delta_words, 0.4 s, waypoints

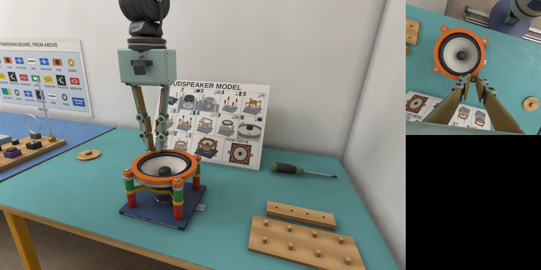R -130 238 562, 0 100 0, -98 0 17, 21. Camera 375, 1 36 93, 100 -2 0

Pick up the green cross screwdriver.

R right 43 up 18 away 9 ccw 10 tipright 1 open 27
